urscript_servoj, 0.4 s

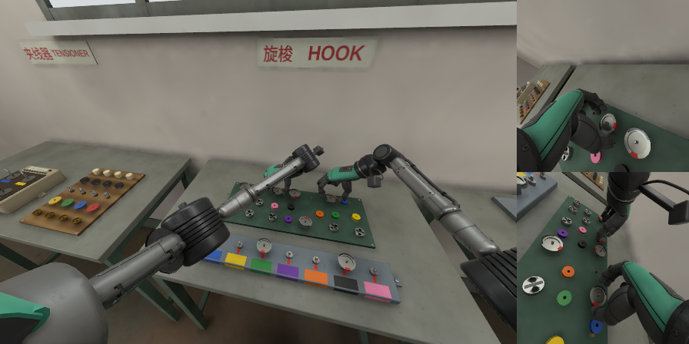R joints 64 21 -44 49 79 -72 -60, 628 -135 45, 0 0 -100, 33 95 0, 49, tips 15 15 124, 23 79 125, 6 79 125, -10 41 66, -21 39 60. L joints 62 -5 -50 49 1 -96 90, 630 61 46, 0 1 -100, -58 -81 -1, 49, tips 15 -14 124, 24 -79 125, 6 -79 125, -10 -40 66, -22 -39 60. Torso joints 277. Base. Camera 126 19 524, 76 18 -62, 21 -98 -2
servoj([1.1096, 0.3584, -0.7743, 0.8481, 1.3712, -1.2581, -1.0555]) # right
rq_move(126) # right
set_thumb([0.015, 0.015, 0.124]) # right
set_index([0.023, 0.079, 0.125]) # right
set_middle([0.006, 0.079, 0.125]) # right
set_ring([-0.010, 0.041, 0.066]) # right
set_little([-0.021, 0.039, 0.060]) # right
servoj([1.0900, -0.0786, -0.8680, 0.8536, 0.0106, -1.6700, 1.5644]) # left
rq_move(124) # left
set_thumb([0.015, -0.014, 0.124]) # left
set_index([0.024, -0.079, 0.125]) # left
set_middle([0.006, -0.079, 0.125]) # left
set_ring([-0.010, -0.040, 0.066]) # left
set_little([-0.022, -0.039, 0.060]) # left
set_torso([0.277])
set_base([0.000, 0.000, 0.0000])

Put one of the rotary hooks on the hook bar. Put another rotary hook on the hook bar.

servoj([1.1007, 0.3442, -0.7752, 0.8092, 1.3725, -1.2364, -1.0885]) # right
set_index([0.023, 0.078, 0.125]) # right
servoj([1.0960, -0.0702, -0.9200, 0.8238, 0.0569, -1.6358, 1.5968]) # left
set_index([0.023, -0.078, 0.125]) # left
set_little([-0.022, -0.040, 0.059]) # left
set_base([0.000, 0.000, -0.0001])
